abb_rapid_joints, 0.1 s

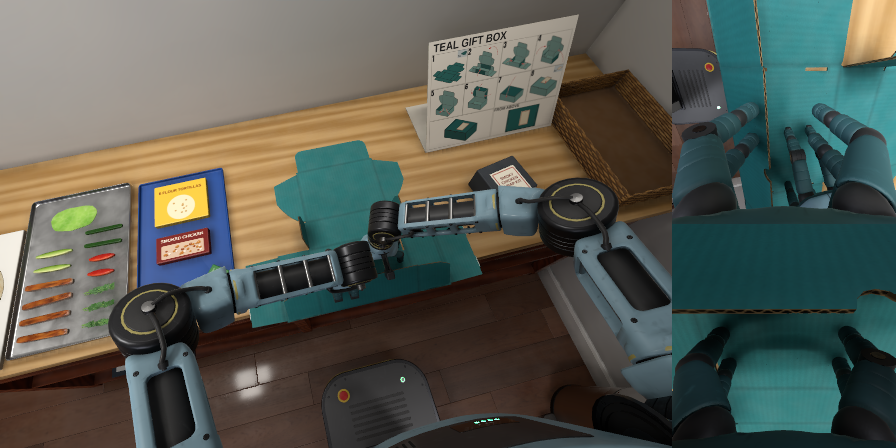R joints 80 14 -116 79 -95 61 158, 462 -45 875, 0 0 -100, 1 100 0, 108, tips 19 -62 131, 19 62 131, -19 62 131, -19 -62 131. L joints 78 25 -106 106 -120 77 87, 423 62 932, 21 9 -97, 98 -3 21, 52, tips 18 36 131, 19 -33 131, -19 -36 131, -19 35 131. Torso joints 819. Base. Camera 215 104 1681, 41 -8 -91, -23 -97 -2
T_ROB_R: MoveAbsJ [79.8,14.2,-115.7,78.5,-95.0,60.7,158.3], vmax, fine, tool0;
T_ROB_R: g_MoveTo 108.1;
T_ROB_R: Set_thumb [18.8,-62.1,131.4];
T_ROB_R: Set_index [18.6,62.2,131.1];
T_ROB_R: Set_middle [-18.6,62.0,130.8];
T_ROB_R: Set_ring [-18.6,-61.9,130.7];
T_ROB_L: MoveAbsJ [78.0,25.0,-106.3,105.6,-119.9,77.0,87.3], vmax, fine, tool0;
T_ROB_L: g_MoveTo 51.9;
T_ROB_L: Set_thumb [18.2,35.6,130.8];
T_ROB_L: Set_index [18.6,-32.6,130.8];
T_ROB_L: Set_middle [-18.6,-35.6,130.9];
T_ROB_L: Set_ring [-18.6,35.1,131.0];
Set_torso [818.6];
Set_base [0.0,0.0,0.0];

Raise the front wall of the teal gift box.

T_ROB_R: MoveAbsJ [79.1,14.1,-115.9,78.0,-95.2,60.0,158.0], vmax, fine, tool0;
T_ROB_R: g_MoveTo 105.4;
T_ROB_R: Set_thumb [19.5,-60.1,132.2];
T_ROB_R: Set_index [18.6,61.8,131.2];
T_ROB_R: Set_middle [-18.6,61.8,131.0];
T_ROB_R: Set_ring [-18.6,-60.4,131.9];
T_ROB_L: MoveAbsJ [78.3,25.6,-106.7,109.1,-122.0,78.3,90.4], vmax, fine, tool0;
T_ROB_L: g_MoveTo 49.8;
T_ROB_L: Set_thumb [18.2,35.7,130.8];
T_ROB_L: Set_index [18.6,-30.6,130.8];
T_ROB_L: Set_middle [-18.6,-32.5,130.2];
T_ROB_L: Set_ring [-18.6,35.2,130.9];
